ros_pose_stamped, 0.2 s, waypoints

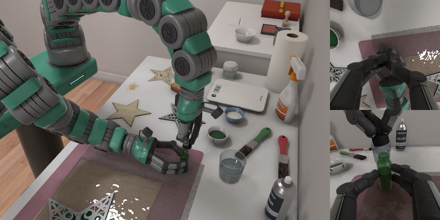R 726 -51 42, 96 24 -17, 24 -97 0, 20, tips 0 -19 145, 12 18 146, -12 19 146. L 737 -47 125, 0 -3 -100, -3 -100 3, 0, tips 0 8 144, 12 -3 145, -12 -11 147. Camera 965 -598 678, -38 70 -61, 88 48 0
right_pose: {position: {x: 0.7265, y: -0.0511, z: 0.0416}, orientation: {x: -0.760, y: -0.091, z: -0.639, w: 0.078}}
right_gripper: {position: 0.0204}
right_thumb: {thumb_x: 0.0000, thumb_y: -0.0192, thumb_z: 0.1449}
right_index: {index_x: 0.0115, index_y: 0.0181, index_z: 0.1465}
right_middle: {middle_x: -0.0115, middle_y: 0.0186, middle_z: 0.1464}
left_pose: {position: {x: 0.7371, y: -0.0467, z: 0.1255}, orientation: {x: 1.000, y: -0.015, z: -0.002, w: 0.013}}
left_gripper: {position: 0.0000}
left_thumb: {thumb_x: 0.0000, thumb_y: 0.0083, thumb_z: 0.1439}
left_index: {index_x: 0.0115, index_y: -0.0033, index_z: 0.1446}
left_middle: {middle_x: -0.0115, middle_y: -0.0113, middle_z: 0.1471}

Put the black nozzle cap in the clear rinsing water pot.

right_pose: {position: {x: 0.7266, y: -0.0510, z: 0.0413}, orientation: {x: -0.760, y: -0.091, z: -0.639, w: 0.078}}
right_gripper: {position: 0.0051}
right_thumb: {thumb_x: 0.0000, thumb_y: -0.0064, thumb_z: 0.1400}
right_index: {index_x: 0.0115, index_y: 0.0067, index_z: 0.1425}
right_middle: {middle_x: -0.0115, middle_y: 0.0082, middle_z: 0.1432}
left_pose: {position: {x: 0.7603, y: -0.0381, z: 0.1425}, orientation: {x: 0.999, y: -0.011, z: 0.034, w: 0.023}}
left_thumb: {thumb_x: 0.0000, thumb_y: 0.0027, thumb_z: 0.1411}
left_index: {index_x: 0.0115, index_y: -0.0040, index_z: 0.1451}
left_middle: {middle_x: -0.0115, middle_y: -0.0027, middle_z: 0.1435}
